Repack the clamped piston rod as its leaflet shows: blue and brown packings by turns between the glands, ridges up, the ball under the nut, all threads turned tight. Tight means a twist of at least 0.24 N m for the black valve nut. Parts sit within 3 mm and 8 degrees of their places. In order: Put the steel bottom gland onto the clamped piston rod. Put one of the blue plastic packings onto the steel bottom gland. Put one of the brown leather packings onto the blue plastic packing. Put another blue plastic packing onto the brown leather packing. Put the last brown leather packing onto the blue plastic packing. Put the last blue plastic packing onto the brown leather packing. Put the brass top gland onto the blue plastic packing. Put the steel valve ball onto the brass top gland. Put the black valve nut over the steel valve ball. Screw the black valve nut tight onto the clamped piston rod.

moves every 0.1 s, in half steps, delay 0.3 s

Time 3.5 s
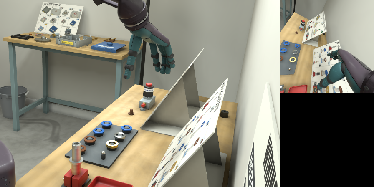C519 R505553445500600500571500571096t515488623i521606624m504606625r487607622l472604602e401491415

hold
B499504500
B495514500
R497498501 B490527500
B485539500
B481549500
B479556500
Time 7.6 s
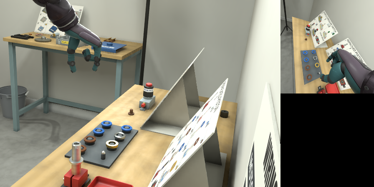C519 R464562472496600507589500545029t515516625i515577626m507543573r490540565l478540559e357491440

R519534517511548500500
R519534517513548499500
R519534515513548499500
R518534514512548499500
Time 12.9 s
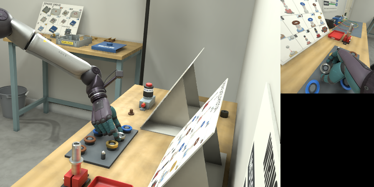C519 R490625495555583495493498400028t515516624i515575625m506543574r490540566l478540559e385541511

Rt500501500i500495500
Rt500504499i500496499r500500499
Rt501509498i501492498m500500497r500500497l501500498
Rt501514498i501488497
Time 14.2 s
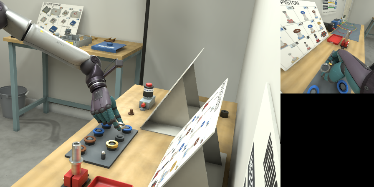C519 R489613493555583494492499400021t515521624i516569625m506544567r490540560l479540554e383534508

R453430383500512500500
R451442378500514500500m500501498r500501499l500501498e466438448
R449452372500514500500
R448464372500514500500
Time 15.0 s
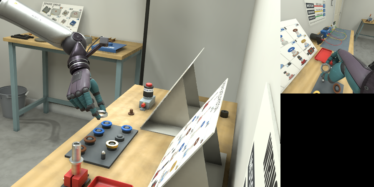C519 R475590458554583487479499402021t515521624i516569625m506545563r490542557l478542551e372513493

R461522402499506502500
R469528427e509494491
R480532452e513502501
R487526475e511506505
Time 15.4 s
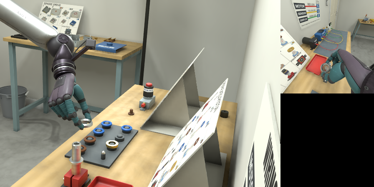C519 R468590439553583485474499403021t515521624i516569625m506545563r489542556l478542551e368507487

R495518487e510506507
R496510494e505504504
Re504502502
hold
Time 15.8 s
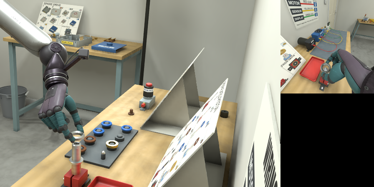C519 R464595431553583484473498404021t515521624i516569625m506545563r489542556l478542551e370507486

R499500497
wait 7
R502504501
R504508502
R504512502
R501516498t502513498i501487497r500501500
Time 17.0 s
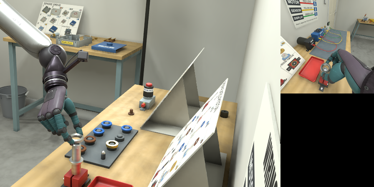C519 R464596431553583484473498404021t515521624i516569625m506545563r489542556l478542551e371507486

R499518497
R497522497
R499528497
R499536497
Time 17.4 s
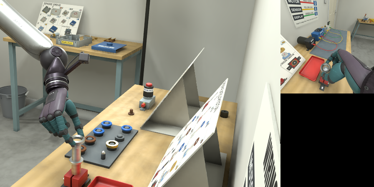C519 R465597431553583484473498404021t515521624i515569625m506545563r490542556l478542551e372509488

R499544497
R498548499
R499544497
R499536497
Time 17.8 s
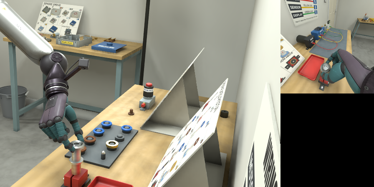C519 R465602431553583484473498404021t515521624i515569625m506545563r490543556l478542551e374511490

R499524497
hold
hold
hold
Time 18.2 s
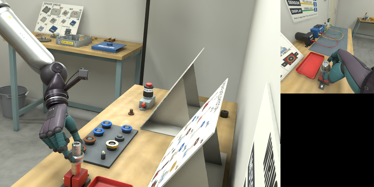C519 R465609431553583484473498404021t516521624i515569625m506545563r490543556l478542551e378515494

Rt500510498i501490498
R499494497t500503500i501497500
R500480500t500499500i500501500e490486487
R499460502t500497500i500503500e479476478
R499434506501498498500t500495500i500505500e463460466
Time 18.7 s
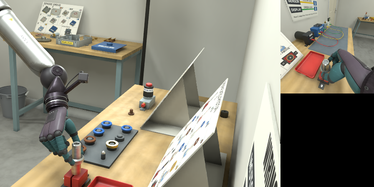C519 R465610431553583484473498404021t516521624i515569625m506545563r490543556l478542551e378516494

R500410515501492498500t500485500i500518500m500499505r500498503l500498503e445450456
R502394534500484500500t500488500i500515500m500500506r501497504l501497505e430442445
R504390554500478500500m500500506r500499505l501497505e424444440
R507406584500472500500m500500506r500499503l501499505e430456447
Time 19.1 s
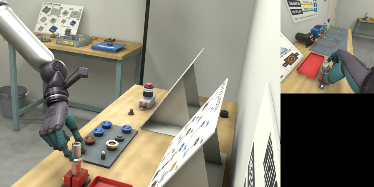C519 R465605432553583484473498404026t515518624i515573625m506545563r490543556l478542551e376513491

R509430607500466500500m500499505r500500502
R513464624500462500500m500499504r500500502l500500503
R513492633500460500500r500500502
R513520633499460502500r500500502
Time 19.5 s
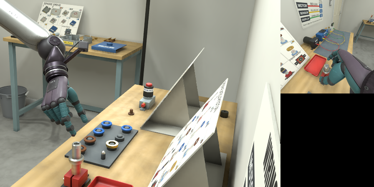C519 R465589439554583490483499401045t515506624i515587625m506545570r490541561l479539556e364504482

R511538632499460502500r500500502
R511554628499460502500r500500502l501500501
R509564622502460501500r500500502
R510576616502460501500
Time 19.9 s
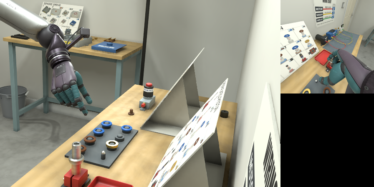C519 R468585460555584501504498400045t515506624i515587625m506544574r490540564l478539559e358503481

R509584609502462501500
R509590598502466501500e519548556
R509592589502472501500e522554558
R506590570500480500500e521556555
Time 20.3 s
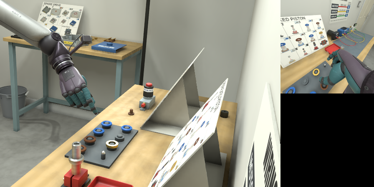C519 R469595481553584512526498403045t515506624i515587625m506544574r490540566l479539560e358507489

R505582553e518554552
R501566531e516546542
R502550516e512536532
R500532504e507522518
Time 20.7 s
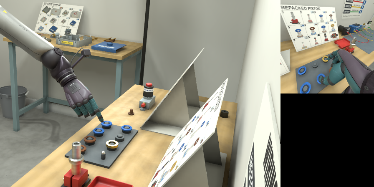C519 R471610497550584521541498409045t515506624i515588625m506544574r490540566l479539560e361516498

R500518500e504514511
Re502506505
hold
hold
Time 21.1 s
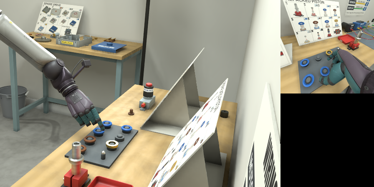C519 R471619501549584522543498410045t515506624i515588625m506544574r490540566l479539560e363522504

hold
R501510498t500505500i501496500
R500522500
R500528500i500495500
R500528500t500504500i500495500
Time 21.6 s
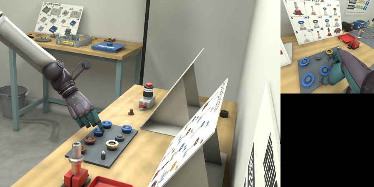C519 R471620501549584522543498410045t515506624i515588625m506544574r490540566l479539560e364523505

R501520498t500504500i500495500
Ri500495500
Rt500503500i500495500
Rt500503500i500495500
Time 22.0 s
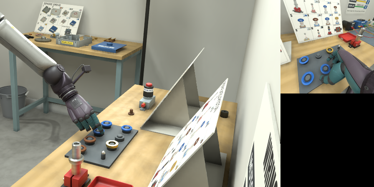C519 R471624502549584522543498410037t515511624i515582625m506544574r490540566l479539560e364526507

R499500497t500504500i500495500
Rt500504500i500495500
Rt500504500i500495500
Rt500504500i500495500
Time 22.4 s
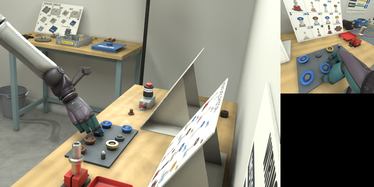C519 R471625502549584522543498410030t515515624i515576626m506544574r490540566l479539560e364527508

Rt500504500i500495500
Rt500501500i500498500
Rt500505499i500494499m500500499r500500499l500500499
Rt500510498i501490497m500500497r500500497l500500497
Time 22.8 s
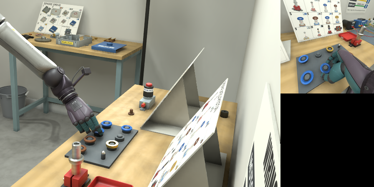C519 R471625502549584522543498410023t515519625i515570626m506544574r490540566l479539560e364527508

hold
Rt500512498i501489497m500500497r500500497l501500497
R502490496t501512498m500500497r500500497l501501497
R502474496m500500497
R500448491502502501500m500500497r500500497l500500498
R497422481502508501500t501511498m500500497r500500497l500500498
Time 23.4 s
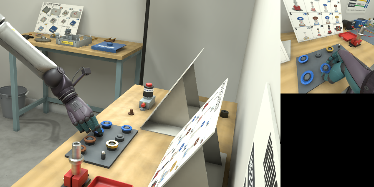C519 R471625502549584522543498410021t515520624i515569625m507544570r490540562l479539557e364527508

R495404463500516500500
R494394440500526500500m500500497r500501498l500501498
R491396417500534500500
R490406399500538500500
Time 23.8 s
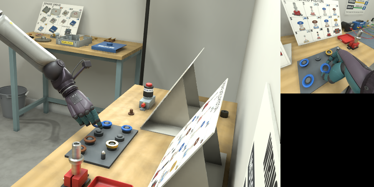C519 R471617500550584521541499409021t515520624i515569625m507544567r490540559l479540554e363522504

R488420385500542500500m500501498r499501499l500501499e497456448
R487432376500544500500
R488442370500546500500
R488452365500546500500r500501499l500501499
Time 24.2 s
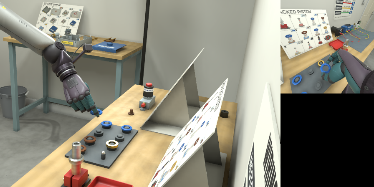C519 R470601487553584512525498403021t515520624i515569625m507544564r490541558l479541552e361513495

R487464363500546500500
R486472360500544500500
R487484363500540500500
R486494365500536500500
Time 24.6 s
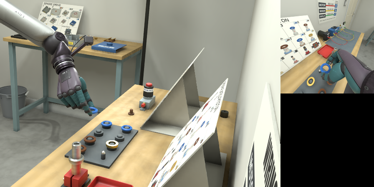C519 R468592467554584499500499400022t515520624i515569625m507545563r490542556l478542551e361507488

R487508376500528500500
R490520395500518500500e536502492
R492528420500510500500e532504497
R493532447e527508503
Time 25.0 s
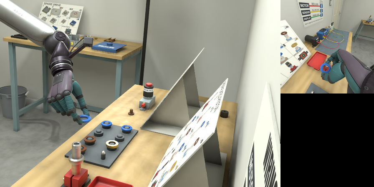C519 R466589445553584487478499402022t515520624i515569625m507545563r490542556l478542551e365506486

R494526469e521510507
R497518483e512508508
R499510493e507506503
Re504504502
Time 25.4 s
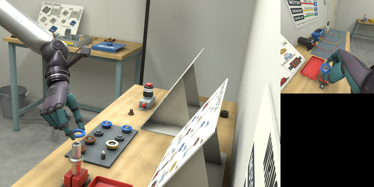C519 R465594432552584484473499404022t515520624i515569625m507545563r490542556l478542551e370506485

hold
hold
R499504497
R499510497
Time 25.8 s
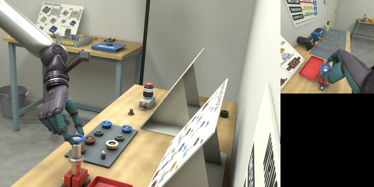C519 R465596431552584484472499404022t515520624i515569625m507545563r490542556l478542551e371507486

R499514497
R499516497
R499518497
R499520497
R499526497
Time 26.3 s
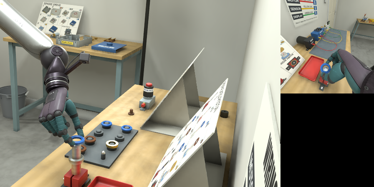C519 R465597431552584484472499404022t515520624i515569625m507545563r490542556l478542551e372508487

R499532497
R499538497
R499542497t500511498r500501500
R499538497
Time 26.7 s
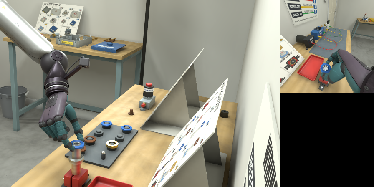C519 R465601431552584484472499404022t515520624i515569625m507545563r490542556l478542551e373510488

R499532497
R498520499
hold
hold
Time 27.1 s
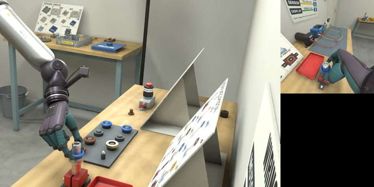C519 R465607431552584484472499404022t515520624i515569625m507545563r490543556l478542551e377513492

hold
Rt500508499i502492499
R499496497t500503500i501497500
R501482498t500499500i500501500
R500464500t500497500i499503500e484478482
R499440508500498500500t500495500i499505500e467464470
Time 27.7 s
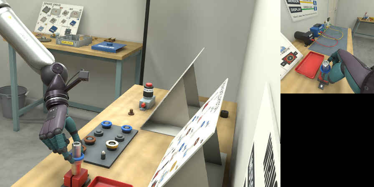C519 R465609431552584484473499404022t515520624i515569625m507545563r490543556l478542551e378515493

R496422520499496502500t500484500i500518500m500499505r500498503l501498502e452456461
R494420548499492502500t500488500i500516500m500499506r500499503l500499503
R490432577499488502500t501492500i501511500m500500507r500498507l500499504
R488472602499484502500t501499500m500500506r500500504l500499503
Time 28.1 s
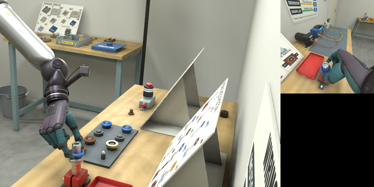C519 R465605431552584484473499404026t515517624i514572625m507545563r490543556l478542551e376512490

R487512613501482503500m500500505r500499503l501497504
R487548613501482503500m500499504r500500502l501498503
R488570606501484503500l501499504
R487584593501484503500r500500502l500500502
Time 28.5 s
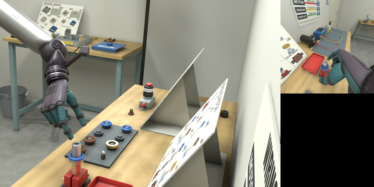C519 R463594442552585487478498402045t515506625i515587626m507544570r490541562l478541555e366506486

R488590580501486503500r500500502e508544552
R490586561502488501500l500501501
R493578545r500499501
R495562526
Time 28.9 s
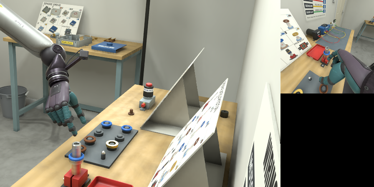C519 R462603460551585492487498401044t515506625i515587626m507543574r490541564l479538559e363511493

R496546514
R498530505
hold
hold
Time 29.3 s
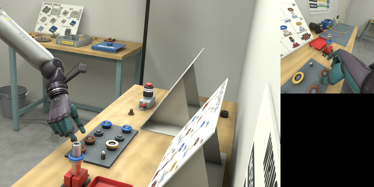C519 R460616468552585494492498400044t515506625i515587626m507543574r490540566l479539560e365518500

R501502498
hold
hold
hold
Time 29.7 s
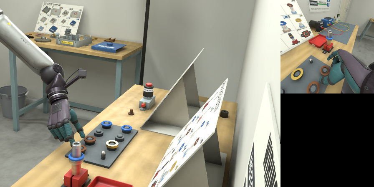C519 R460620470552586495493499400044t515506625i515587626m507543574r490540566l479539560e366521503

R501512498t500504500i500496500
R502522496
R502528496i500496500
R502526496t500503500i500496500
R499520497t500503500i500495500
